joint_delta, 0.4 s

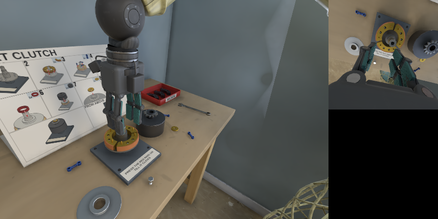R joints 127 29 30 91 -52 -57 -100, 822 -260 145, 0 0 -100, -74 -68 0, 46. Torso joints 668. Camera 804 76 375, -20 -84 -50, -98 18 10

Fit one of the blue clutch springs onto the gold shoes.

R414457538340529454435500 T502
